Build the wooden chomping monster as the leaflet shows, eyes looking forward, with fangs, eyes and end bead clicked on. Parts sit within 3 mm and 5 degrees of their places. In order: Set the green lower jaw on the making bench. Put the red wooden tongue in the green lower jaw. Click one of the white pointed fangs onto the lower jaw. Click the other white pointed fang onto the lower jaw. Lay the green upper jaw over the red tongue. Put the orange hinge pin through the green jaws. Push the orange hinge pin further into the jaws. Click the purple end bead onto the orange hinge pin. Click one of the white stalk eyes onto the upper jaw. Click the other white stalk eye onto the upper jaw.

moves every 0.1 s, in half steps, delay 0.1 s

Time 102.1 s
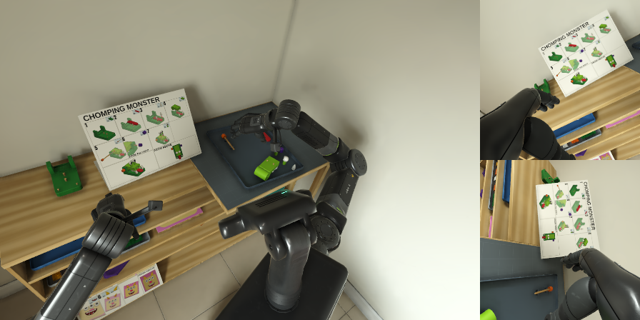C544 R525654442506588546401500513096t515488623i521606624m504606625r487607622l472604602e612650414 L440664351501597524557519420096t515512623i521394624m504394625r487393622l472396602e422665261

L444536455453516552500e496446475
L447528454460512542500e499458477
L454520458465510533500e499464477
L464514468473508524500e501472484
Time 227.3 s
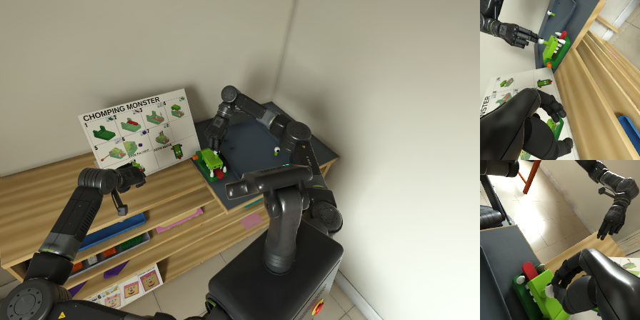C544 R497684457499600500452500412000t516545620i523555624m506552622r490540560l479540555e567646437 L425689400467588534429501429034t515478624i523429625m506428625r490460566l478461559e417657293

R503520500i500499500m500503502r500501500
R503510500r500501501l500499501
R503498500r500500502l500499502
R503486500
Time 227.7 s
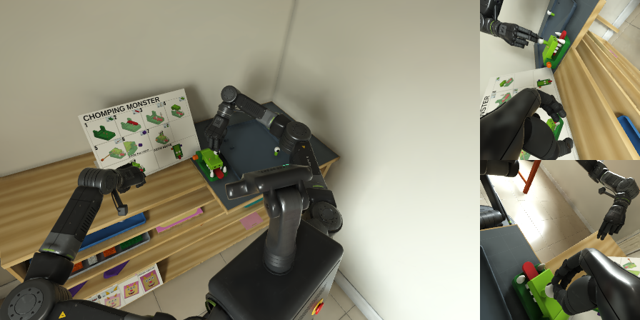C544 R496684458500600500452500412000t516544620i523555624m506553622r490541560l479541554e566646437 L425690400467588533429501429034t515478624i523429625m506428625r490460566l478461559e417657293

R503484497t499497502m500501501
Rm500501501
Rt500502500m500499500
Rt499495502i501504501m500504501r499501503l500500503
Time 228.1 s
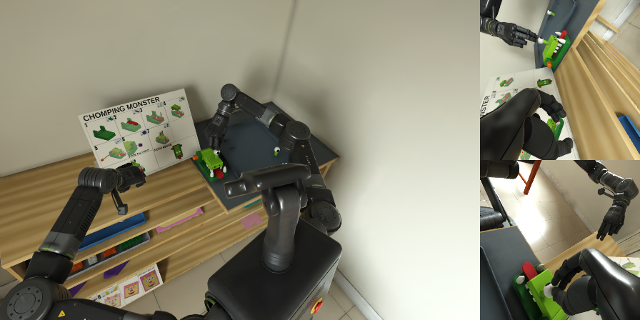C544 R497683458500600500452500412000t516540622i523555624m506555624r490541561l479540556e566645437 L425689401467588533429500429034t515478624i523429625m506428625r490460566l478461559e417657293

hold
R501486499t500489502i501509501m500509501r500500502l500500502e494488497
R506464500501502501500t500486501i500513501m500512501r500500502l500500501
R524452506502514504500t500485500i500514500m500514500r500499501
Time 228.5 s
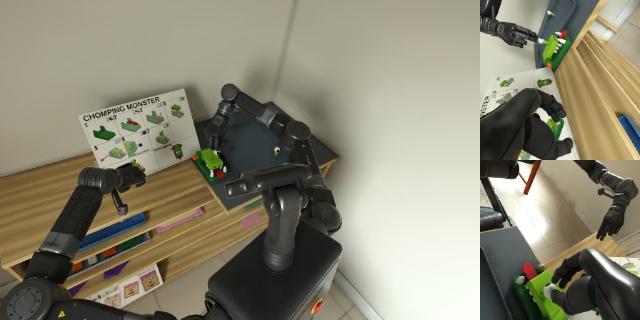C544 R497682458500600500452500412010t515535624i524559625m506560625r490542564l478540558e566644437 L425689401467588533430500429034t515478624i523429625m506428625r490460566l478461559e417657293

R553460516502534510500t500490500r500499501
R583482527503556514500m500505500r500499501l501499501
R605500533505568518500
R615512534507576520500e678526467
